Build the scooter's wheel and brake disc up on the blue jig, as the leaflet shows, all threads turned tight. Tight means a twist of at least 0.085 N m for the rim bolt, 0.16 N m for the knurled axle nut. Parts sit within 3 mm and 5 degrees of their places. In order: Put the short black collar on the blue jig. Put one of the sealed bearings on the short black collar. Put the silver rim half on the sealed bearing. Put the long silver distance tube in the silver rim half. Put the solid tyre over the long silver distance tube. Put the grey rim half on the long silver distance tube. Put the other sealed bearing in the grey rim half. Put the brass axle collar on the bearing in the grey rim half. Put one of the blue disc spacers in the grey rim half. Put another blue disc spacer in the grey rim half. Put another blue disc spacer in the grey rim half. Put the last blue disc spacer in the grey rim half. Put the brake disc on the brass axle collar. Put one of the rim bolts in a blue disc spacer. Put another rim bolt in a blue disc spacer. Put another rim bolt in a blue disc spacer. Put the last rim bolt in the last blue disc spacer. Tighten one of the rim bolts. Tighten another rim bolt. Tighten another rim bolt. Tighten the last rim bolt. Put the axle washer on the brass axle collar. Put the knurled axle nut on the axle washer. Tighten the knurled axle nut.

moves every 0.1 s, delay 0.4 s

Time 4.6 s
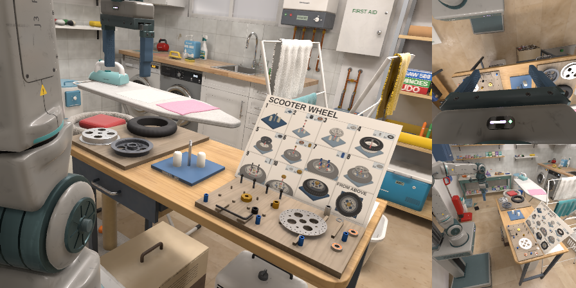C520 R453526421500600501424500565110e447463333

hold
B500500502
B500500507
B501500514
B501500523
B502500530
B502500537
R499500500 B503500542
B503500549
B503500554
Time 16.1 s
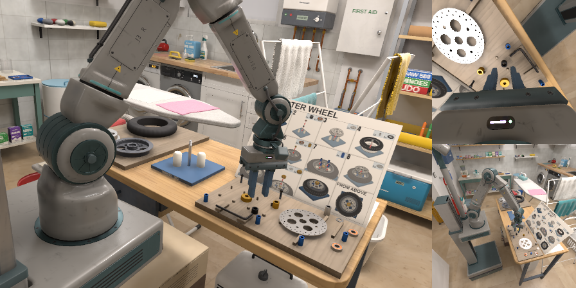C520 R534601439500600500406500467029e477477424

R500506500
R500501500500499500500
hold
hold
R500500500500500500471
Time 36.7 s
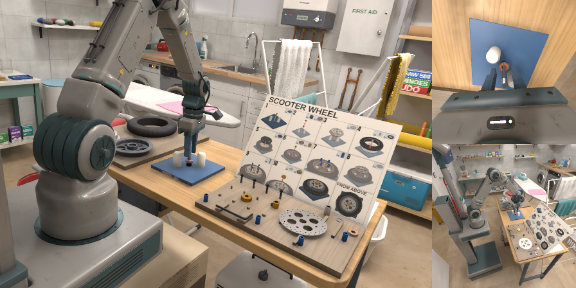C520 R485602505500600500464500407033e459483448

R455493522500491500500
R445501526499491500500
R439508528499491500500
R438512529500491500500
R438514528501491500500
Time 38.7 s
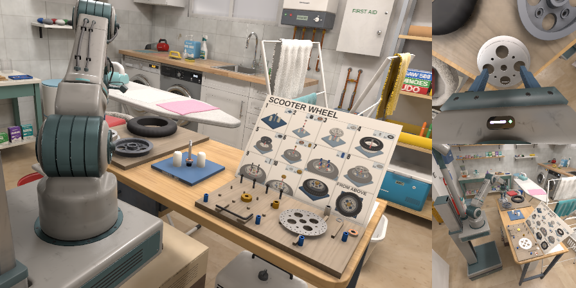C520 R396603547500600500515500401070e421506471

R500508499
R499516499
R499521500
R500518500
R500512500
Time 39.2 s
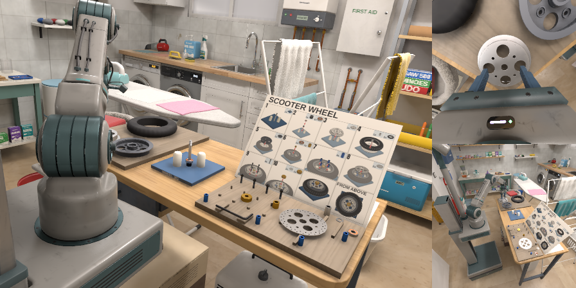C520 R396603547500600500516500401070e421507471

R500505500
hold
R501500499500500500460
R501500500500500500460
R500500500500500500460
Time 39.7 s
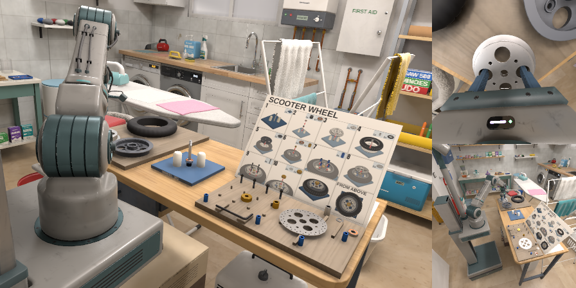C520 R396611547500600500516500401070e420510473

R500499500500500500490
R500499500500500500490
R500499500500500500490
hold
hold
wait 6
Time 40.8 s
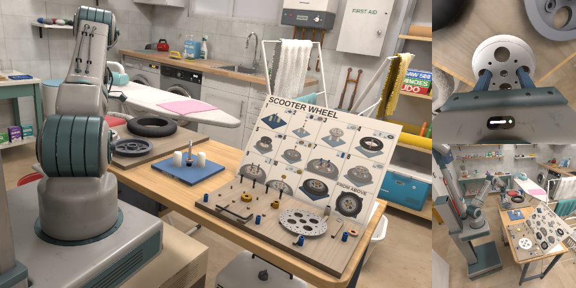C520 R396611546500600500516500401057e420510473

R502489499
R505478498
R516468493
R528465487
R542467481
R550472477
R555479474
R556483474
R557486473e524476476
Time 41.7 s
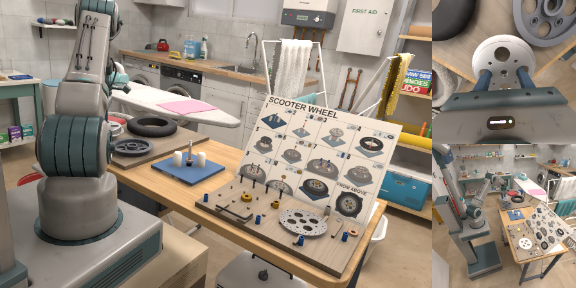C520 R402601544500600500516500401057e425502469

R557488473e522479476
R557489473e523482477
R557490473e523485478
R558491473e522487479
R557491473e521489480
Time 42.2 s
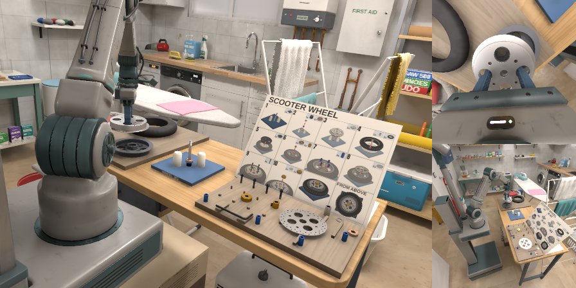C520 R429590531500600500516500401057e439487456

R557491474e520490481
R556491474e519492482
R552493476e517495485
R544496479e514497489
R531502485500501500500e511500495
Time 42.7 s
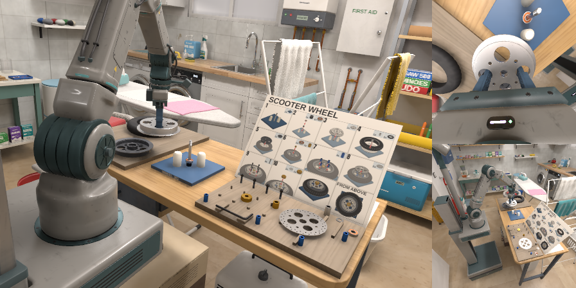C520 R459586517500600500516500401057e450479444

R518507491e508502500
R508506496500500500500e504502502
hold
hold
hold
